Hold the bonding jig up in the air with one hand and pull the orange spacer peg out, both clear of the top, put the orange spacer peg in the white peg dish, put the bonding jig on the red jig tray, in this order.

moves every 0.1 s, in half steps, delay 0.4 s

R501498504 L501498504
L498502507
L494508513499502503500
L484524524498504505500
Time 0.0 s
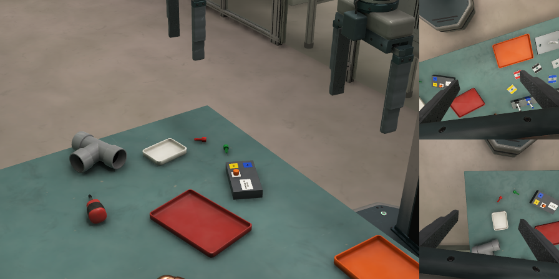C532 R485635570500600500541500409128e499580653 L558621472500600500541500409128e639567448

L472540539497506508500
L459558555497510510500
L449572567496512512500
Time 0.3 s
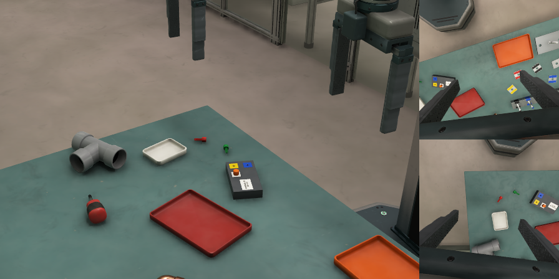C532 R485635570500600500540500409128e499580653 L558622472500600500541500409128e638567448

L443580574497514514500
L441584579496514517500e439516509
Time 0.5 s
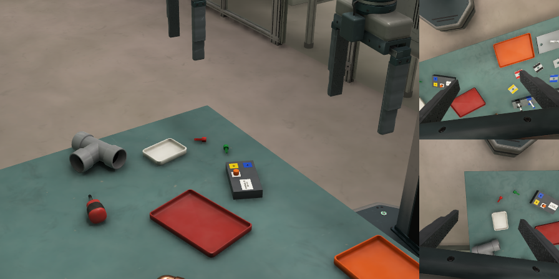C532 R485635570500600500540500409128e499580653 L557624474499600500540500408128e637568448

L441586579496514517500
L442586581497514519500
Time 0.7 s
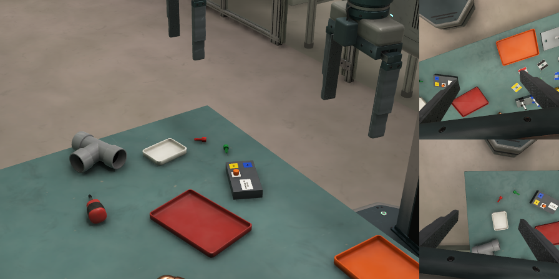C532 R485635570500600500541500409128e499580653 L553628478496600499537500407128e634569448

L439586580496514517500
L439586580496514517500
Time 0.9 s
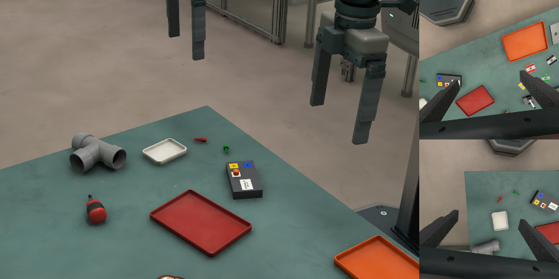C532 R485635570500600500541500409128e499580653 L550633482494600498535500406128e632570448

L439586580496514517500
L440586582498514518500
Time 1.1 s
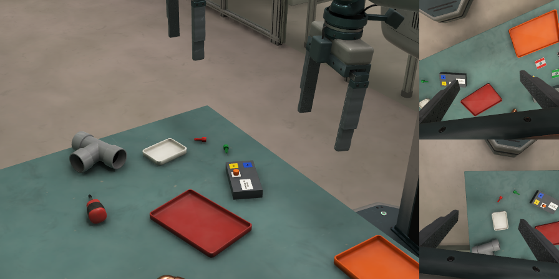C532 R485635570500600500541500409128e499580653 L544642489488599497530500405128e624572450

L440586582498514518500e420542525
L441586579497514519500e417542530
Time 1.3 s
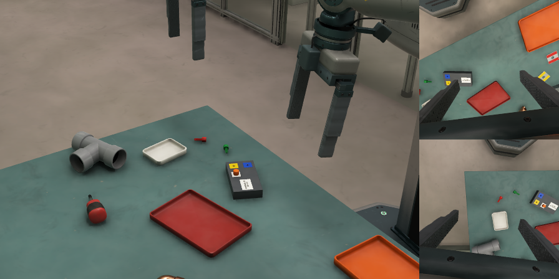C532 R485635570500600500541500409128e499580653 L539649495484599496527501404128e618574451

L444582576496514517500
L448574570497514514500
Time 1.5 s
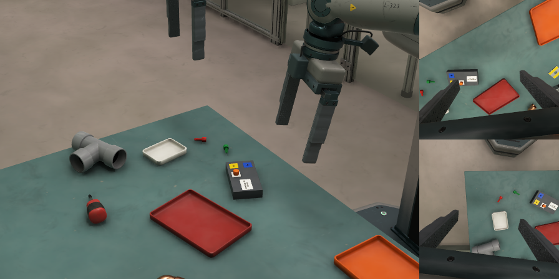C532 R485635570500600500541500409128e499580653 L534656502480598495523500403128e612577452

L456560558498510512500
L467544543497508510500
